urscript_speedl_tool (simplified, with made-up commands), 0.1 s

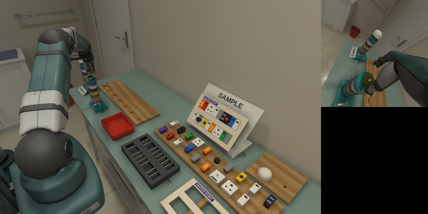R -420 504 1046, 0 100 0, -17 0 99, 76, tips 16 3 125, 23 94 128, 6 94 125. Base. Camera 718, -1 58 81, 100 1 0

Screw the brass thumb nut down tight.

speedl(in_tool([0.000, 0.000, 0.000, 0.00, 0.00, 0.00]), a=5)
rq_move(68)
set_thumb([0.000, 0.113, 0.015])
set_index([-0.003, 0.010, 0.012])
set_middle([0.000, -0.066, 0.001])
set_base([0.000, 0.000, 0.00])
